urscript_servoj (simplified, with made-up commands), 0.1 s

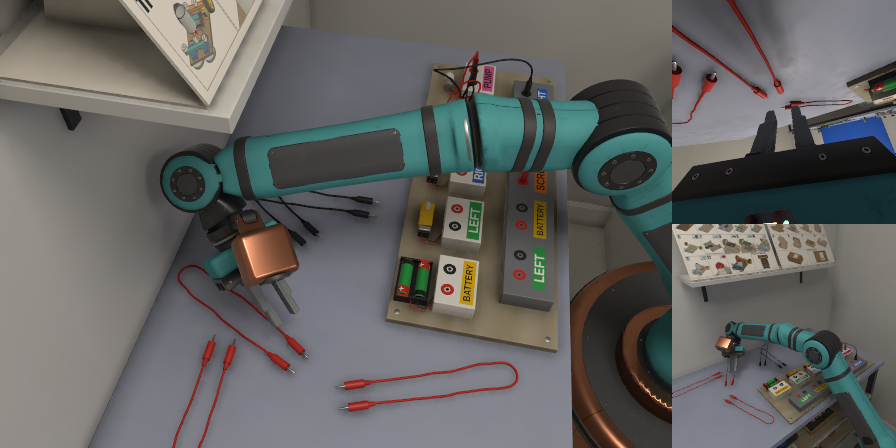R joints 0 33 69 36 110 -129, 864 117 65, -50 56 -67, -75 -66 0, 22. Camera 797 588 852, -1 -63 -78, -100 1 0
servoj([0.0084, 0.5792, 1.2040, 0.6311, 1.9216, -2.2562])
rq_move(205)

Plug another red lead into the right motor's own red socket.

servoj([0.0018, 0.5956, 1.2121, 0.6327, 1.9241, -2.2766])
